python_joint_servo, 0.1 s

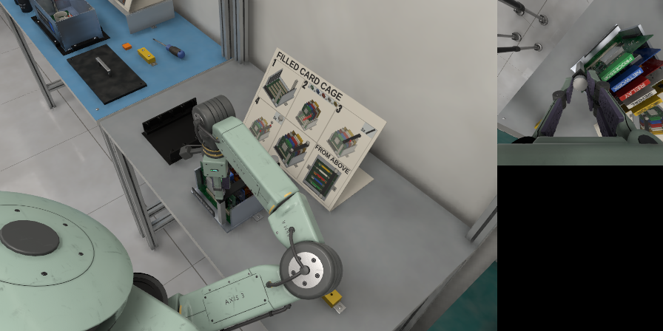R joints 59 115 -65 115 -56 100 -49, 595 46 162, 0 0 -100, 92 39 0, 23. Torso joints 593. Base. Camera 75 -324 989, 57 32 -76, 48 -88 0
arm.servo_j([1.034, 2.007, -1.133, 2.008, -0.981, 1.739, -0.848])
arm.gripper.move(0.023)
torso.move(0.593)
base.move(0.000, 0.000, 0.000)

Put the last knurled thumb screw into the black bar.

arm.servo_j([1.039, 2.012, -1.133, 2.012, -0.987, 1.731, -0.355])
arm.gripper.move(0.000)
